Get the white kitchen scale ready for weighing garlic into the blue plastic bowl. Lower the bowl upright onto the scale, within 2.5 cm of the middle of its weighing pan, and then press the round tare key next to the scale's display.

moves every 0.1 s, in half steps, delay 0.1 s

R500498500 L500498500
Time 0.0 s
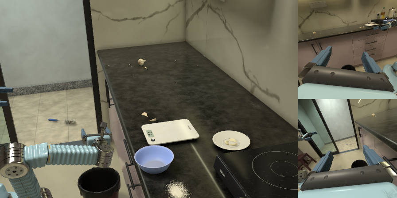C526 R432694584472507596596511528094e375674501 L311685663600507504501531405094e253677581

R500494500497502499500
R501486497496504500500
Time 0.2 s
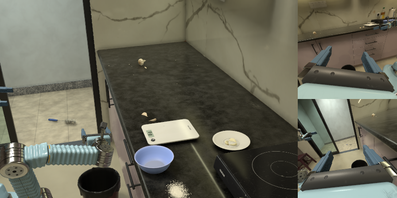C526 R432694584472507596596511527094e375674501 L311685663600507504501531405094e253677581

R503472497490510497500
R506458498483516495500
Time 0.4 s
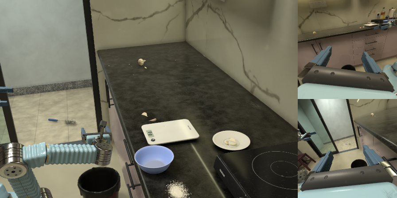C526 R433693584474509596596511525094e374674501 L311685663600507504501531405094e253677581

R508444497479520495500
R509434495475524495460
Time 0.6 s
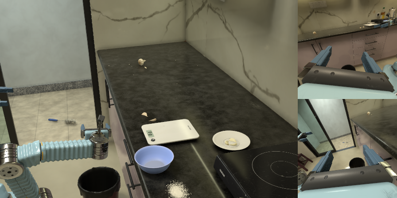C526 R433688584480517597598511518094e371674500 L311685663600507504501531405094e253677581

R511434490472526493460
R517444483471526491460
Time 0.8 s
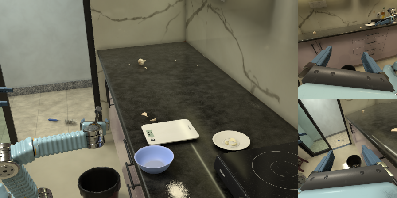C526 R434681583489527596599510508079e366674501 L311685663600507504501531405094e253677581

R528460471474526493464
R537476456474526493500
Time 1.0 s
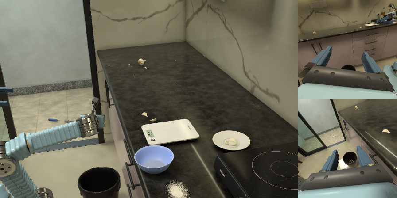C526 R436676581499537593600507498050e363674504 L311685663600507504501531405094e253677581

R546488445472526493500
R550498439472526493500
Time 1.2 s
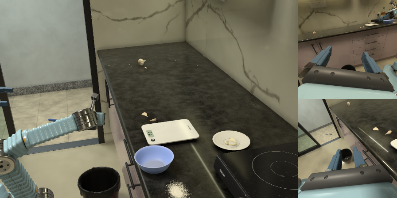C526 R441674576509546589599504488036e362673506 L311685663600507504501531405094e253677581

R553504436472526493500
R554504433471526491500
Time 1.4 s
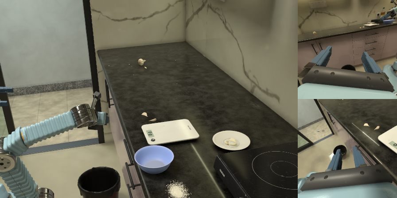C526 R446674569518554582598500478036e362673509 L311685663600507504501531405094e253677581

R553504431471526491500
R552504432472526493500
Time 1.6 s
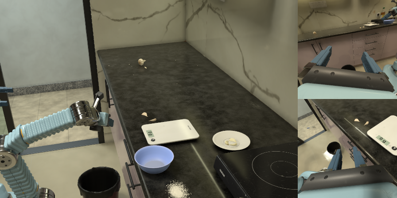C526 R452675562527562574595494469036e363672511 L311685663600507504501531405094e253677581

R553504431472526493500
R553502431471526491500
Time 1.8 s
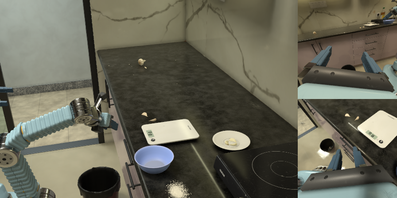C526 R457675555535568564592489462036e365671513 L311685663600507504501531405094e253677581

R551502430471526491500
R551502430470526494500
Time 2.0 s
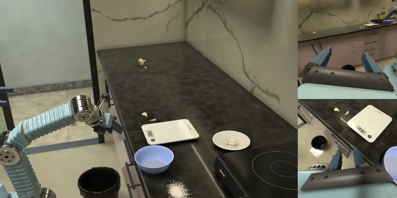C526 R463676548543573553587482455036e366670516 L311685663600507504501531405094e253677581

R551500430472526493500
R553500429471526491500
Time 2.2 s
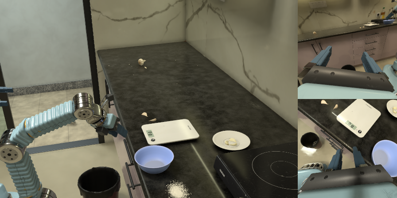C526 R468676540549577541582475449036e369670518 L311685663600507504501531405094e253677581

R548500433472524493500
R542500440476522494500
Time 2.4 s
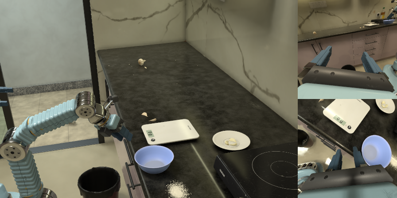C526 R473676533554579528577467445036e371669520 L311685663600507504501531405094e253677581

R532498454481518494500
R520498469488512496500
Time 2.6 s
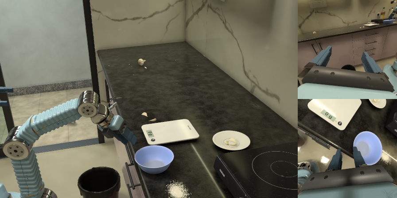C526 R477676527558580518572461442036e374669521 L311685663600507504501531405094e253677581

R511498483493506498500
L499496498
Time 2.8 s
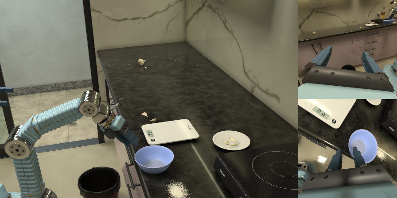C526 R479676524559580513569458441036e375669522 L311685663600507504501531405094e253677581

hold
R500498500
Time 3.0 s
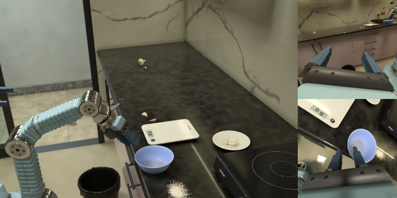C526 R479676524559580512569458441036e376669523 L311685663600507504501531405094e253677581

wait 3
R499496498
hold
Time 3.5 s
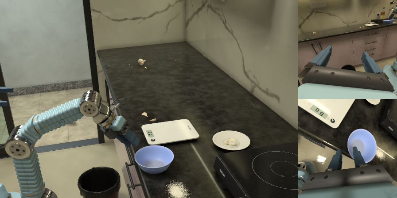C526 R479676524559580512569458441036e376669523 L311684663600507504501531405094e253677581

hold
R500500500
R504506499
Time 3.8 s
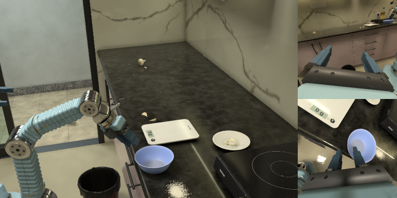C526 R479676524559580512569458441036e376669523 L311684663600507504501531405094e253677581

R510514498
R519526499
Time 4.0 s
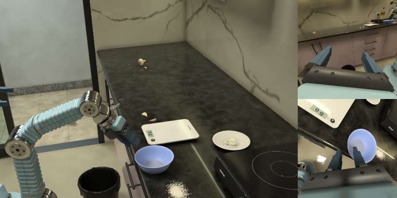C526 R480677524559580512569458441036e376669522 L311684663600507504501531405094e253677581

R525536499
R526536501
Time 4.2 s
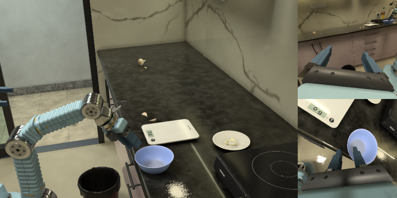C526 R482679524559580512569458441036e376669522 L311684663600507504501531405094e253677581

R525532504
R518524504
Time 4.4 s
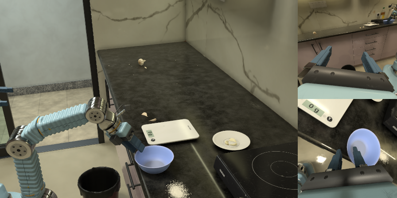C526 R485684524559580512569458441036e377669522 L311684663600507504501531405094e253677581

R513514501
R504506500
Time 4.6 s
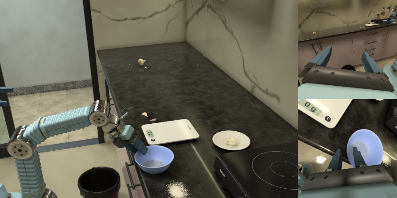C526 R487687525559580512569458441036e378669522 L311684663600507504501531405094e253677581

hold
R499496498
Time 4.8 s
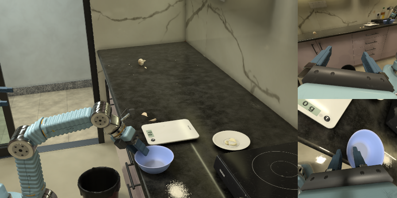C526 R488688525559580512569458441036e378669522 L311684663600507504501531405094e253677581

R499496498e499500509
hold
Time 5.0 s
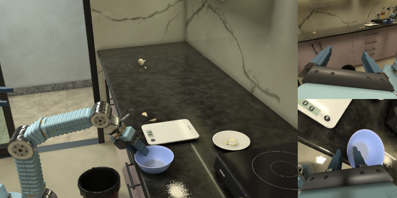C526 R488688525559580512569458441036e378669522 L311684663600507504501531405094e253677581

hold
R499498498500500500464
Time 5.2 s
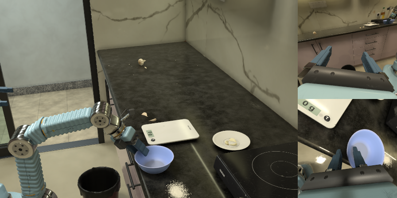C526 R487688525559580512569458441036e378669523 L311685663600507504501531405094e253677581

hold
hold
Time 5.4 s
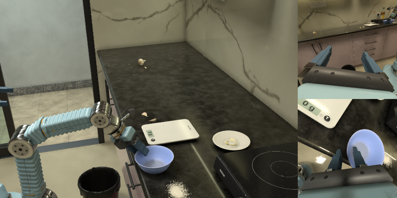C526 R487688525559580512569458441031e378669523 L311684663600507504501531405094e253677581

hold
hold
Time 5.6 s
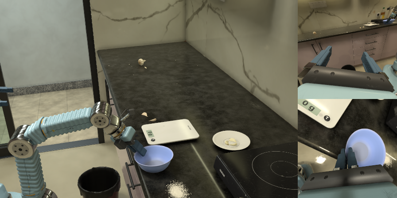C526 R487688525559580512569458441007e378669523 L311684663600507504501531405094e253677581

hold
R500496500
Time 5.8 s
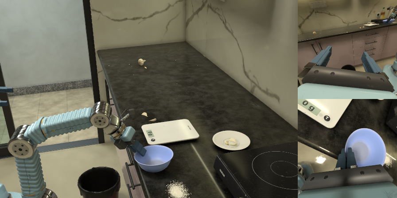C526 R487688525559580512569458441007e378669523 L311684663600507504501531405094e253677581

R501488502
R501478504
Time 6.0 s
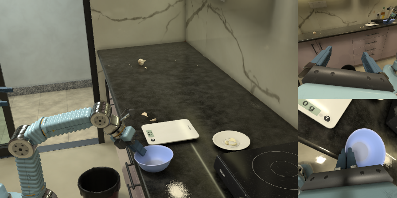C526 R488688525559580512569458441007e378669523 L311684663600507504501531405094e253677581

R503464509500498500500
R505454519500496500500
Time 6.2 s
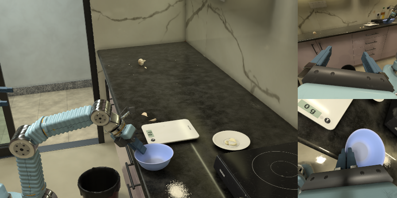C526 R488685526559580512569458441007e379669523 L311684663600507504501531405094e253677581

R512454538500494500500
R520458559499492498500
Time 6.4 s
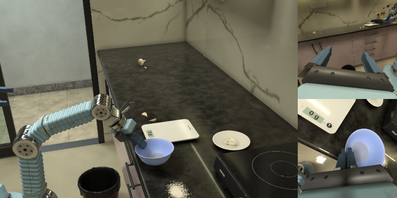C526 R488680528558580513570458442007e382669523 L311684663600507504501531405094e253677581

R527472579499488498500
R530484593502486499500
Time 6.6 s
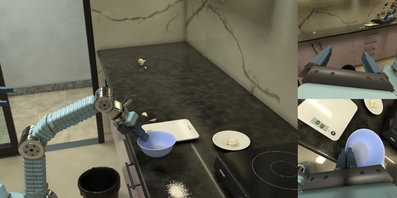C526 R491676535558580514572457445007e387669523 L311684663600507504501531405094e253677581

R532492603502484499500
R533496605502486499500
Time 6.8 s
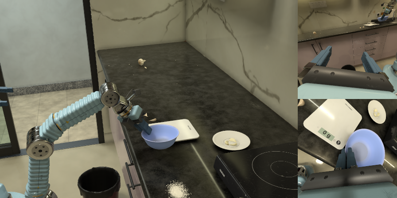C526 R494675546557580518575458449007e393670523 L311684663600507504501531405094e253677581

R533496605502486499500
R531498601502486499500
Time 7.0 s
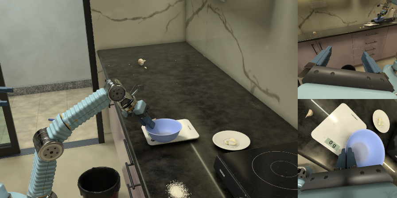C526 R498675557556580520577458452007e400672523 L311684663600507504501531405094e253677581

R530504591501488497500 L499498498
R530512581499490498500
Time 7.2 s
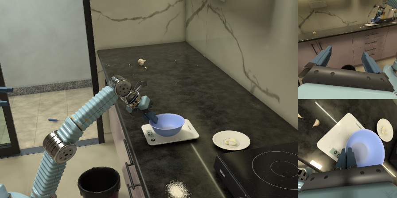C526 R501676567555580524580458456007e410676523 L311684663600507504501531405094e253677581

R525516561499492498500
R519518546
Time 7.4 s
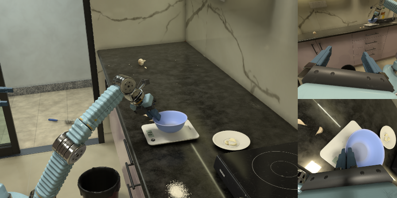C526 R504678575554580525581458459007e418679526 L312685663600507504501531405094e253677581

R513514529502498499500
R506510517
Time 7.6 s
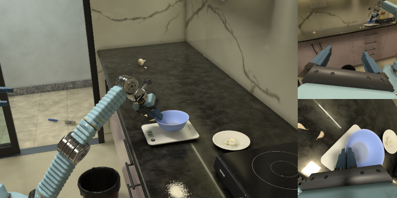C526 R506680580555580526581457460007e421681529 L312685663600507504501531405094e253677581

R502502506
hold
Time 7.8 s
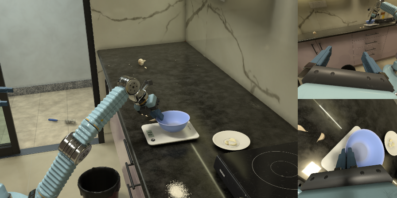C526 R507681581554580526581458460007e422681529 L312685663600507504501531405094e253677581

R499496498
hold
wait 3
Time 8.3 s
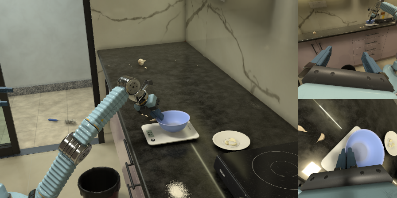C526 R507681581554580526581458460007e422682529 L312685663600507504501531405094e253677581

R499496496
hold
hold
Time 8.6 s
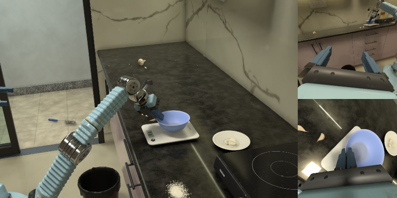C526 R507681581554580526581458460007e422682529 L312685663600507504501531405094e253677581

hold
R497498499
R497504499
R497508499
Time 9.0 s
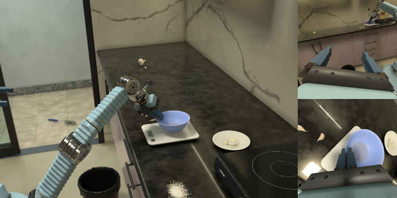C526 R507681581554580526581458460007e422681529 L312685663600507504501531405094e253677581

R499508498
R499506498
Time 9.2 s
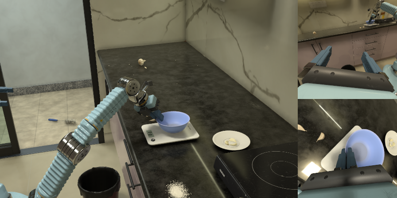C526 R507682581554580526581458460006e421681528 L312685663600507504501531405094e253677581

hold
hold
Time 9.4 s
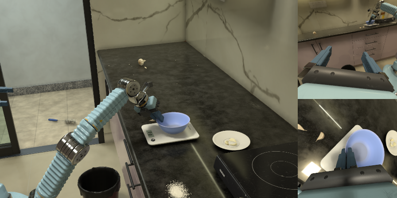C526 R507683581555580526581458460006e420681528 L312685663600507504501531405094e253677581

hold
R499498498500500500521
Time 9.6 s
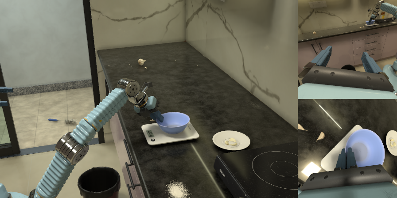C526 R507683581555580526581458460007e420680527 L311685663600507504501531405094e253677581

hold
hold
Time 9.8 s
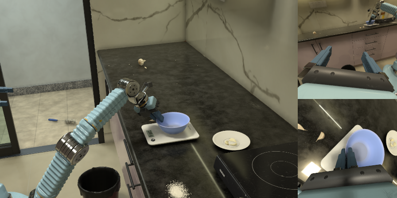C526 R507683581555580526581458460016e420680527 L312685663600507504501531405094e253677581

hold
hold
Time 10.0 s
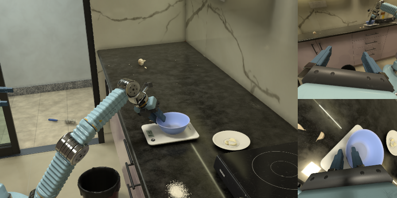C526 R507683581555580526581458460028e420680527 L312685663600507504501531405094e253677581

hold
R494488496
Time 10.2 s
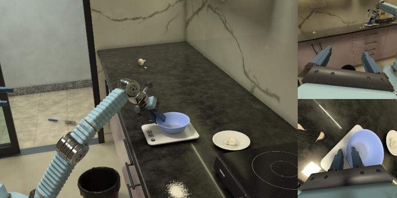C526 R507683581555580526581458460028e420680527 L312685663600507504501531405094e253677581

R486478492
R478464480498502501500
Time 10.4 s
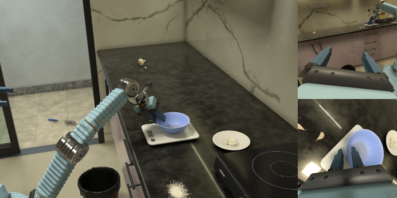C526 R506683581555580526581458460028e420680527 L312685663600507504501531405094e253677581

R470458466499504503472
R472464442499506503500
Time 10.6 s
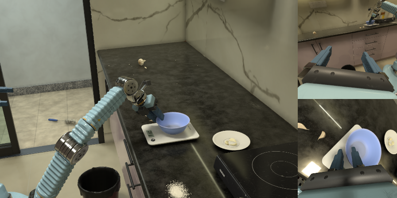C526 R504679579555580526581457460028e419680528 L312685663600507504501531405094e253677581

R480478422499510503500
R488502415498512505500
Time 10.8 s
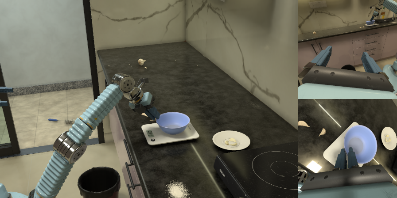C526 R501676574554580524581458458004e417679527 L312685663600507504501531405094e253677581

R494524419498510505500
R496540437499506503500
